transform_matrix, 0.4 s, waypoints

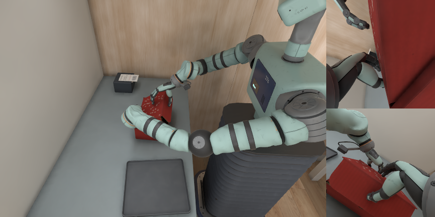R 479 -64 140, 13 26 -96, 99 -4 12, 63, tips 13 0 104, 18 76 105, 3 75 106. L 604 -43 56, 26 -27 -93, 9 96 -25, 33, tips 12 -16 105, 17 -62 106, 4 -62 105. Base. Camera 440 638 720, 3 -75 -66, -100 -6 2
right matrix: 0.004 0.992 0.128 0.479 0.966 -0.037 0.255 -0.064 0.258 0.123 -0.958 0.140; gripper: 0.063; thumb: 0.013 0.000 0.104; index: 0.018 0.076 0.105; middle: 0.003 0.075 0.106
left matrix: -0.961 0.092 0.259 0.604 0.020 0.963 -0.270 -0.043 -0.274 -0.254 -0.927 0.056; gripper: 0.033; thumb: 0.012 -0.016 0.105; index: 0.017 -0.062 0.106; middle: 0.004 -0.062 0.105
base: 0.000 0.000 0.000

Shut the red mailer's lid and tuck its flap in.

right matrix: -0.016 0.980 0.200 0.491 0.968 -0.034 0.248 -0.064 0.250 0.197 -0.948 0.112; gripper: 0.051; thumb: 0.012 0.007 0.105; middle: 0.003 0.075 0.105
left matrix: -0.961 0.093 0.259 0.604 0.021 0.963 -0.269 -0.042 -0.275 -0.253 -0.927 0.055; thumb: 0.013 -0.017 0.105; index: 0.018 -0.062 0.105; middle: 0.003 -0.062 0.105
